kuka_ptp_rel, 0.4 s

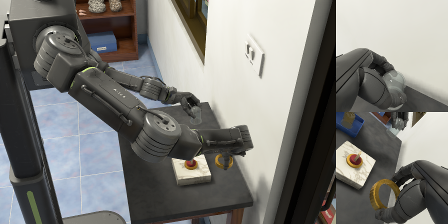R joints 60 49 -87 70 118 -48 -77, 528 -249 159, 0 0 -100, 23 97 0, 49, tips 14 9 105, 17 71 105, 4 70 105, -11 62 102, -23 65 92. L joints 9 11 -46 95 -32 -58 119, 513 15 155, 50 -51 -70, -71 -70 -1, 32, tips 14 -16 104, 18 -60 105, 3 -62 105, -11 -58 102, -23 -56 92. Torso joints 920. Base. Camera 127 -1109 1088, 19 76 -62, 97 -24 0

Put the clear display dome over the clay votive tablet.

R: GRIP(34.1)
R: SET_ring({ring_x -0.3, ring_y -1.5, ring_z 0.1})
L: PTP_REL {A1 1.33, A2 -5.98, A3 -6.87, A4 -4.01, A5 -0.40, A6 2.63, A7 -3.16}
L: GRIP(17.4)
L: SET_thumb({thumb_x -1.5, thumb_y 0.3, thumb_z 0.0})
